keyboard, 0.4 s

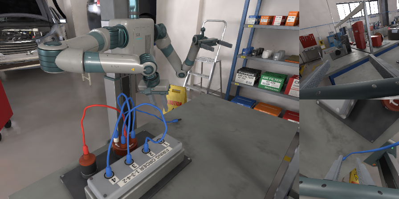R 58 415 762, 26 91 31, -92 14 36, 41. L 461 195 1171, 35 7 -93, -93 10 -35, 128. Base. Camera 573, 0 44 90, 100 -1 0

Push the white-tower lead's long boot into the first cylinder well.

R> d53 f41 w51 i13 e20 j6 z3
